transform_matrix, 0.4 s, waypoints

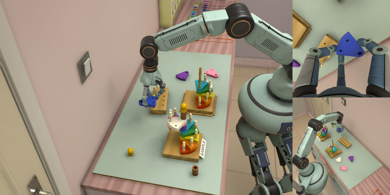R -215 -607 137, 0 -1 -100, -31 -95 1, 43, tips 0 -19 145, 46 27 146, -14 8 146. Base. Camera 797 -948 978, -75 23 -62, 35 94 -7
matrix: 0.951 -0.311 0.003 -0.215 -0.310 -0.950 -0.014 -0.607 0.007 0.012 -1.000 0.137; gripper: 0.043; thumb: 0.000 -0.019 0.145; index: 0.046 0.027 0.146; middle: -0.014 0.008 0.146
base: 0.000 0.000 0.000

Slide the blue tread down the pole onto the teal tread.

matrix: 0.906 0.422 0.014 -0.234 0.422 -0.906 -0.002 -0.524 0.012 0.008 -1.000 0.217; gripper: 0.028; thumb: 0.000 0.003 0.133; index: 0.010 0.006 0.136; middle: 0.015 -0.008 0.125
base: -0.001 0.000 0.000
